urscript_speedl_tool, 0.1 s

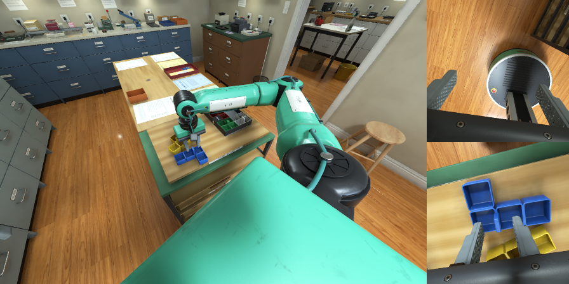R -89 471 394, 0 100 -1, -88 0 -48, 40. L -441 315 9, 0 100 0, 73 0 68, 110. Camera 568, 0 75 66, 100 0 0

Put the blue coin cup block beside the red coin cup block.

speedl(in_tool([-0.012, -0.007, 0.089, 0.00, 0.00, 0.00]), a=5) # right
rq_move(162) # right
speedl(in_tool([0.000, 0.000, 0.000, 0.00, 0.00, 0.00]), a=5) # left
rq_move(0) # left
